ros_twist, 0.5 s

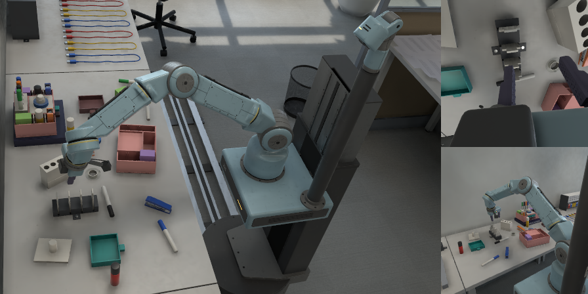R 734 51 149, 19 -17 -97, 13 -97 19, 56. Base. Camera 774 1123 1313, -32 -67 -67, -95 28 16

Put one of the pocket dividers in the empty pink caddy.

twist: {linear: {x: 0.057, y: 0.020, z: -0.022}, angular: {x: 0.35, y: -0.13, z: -0.24}}
gripper: {position: 0.056}
cmd_vel: {linear: {x: 0.000, y: 0.000}, angular: {z: 0.000}}
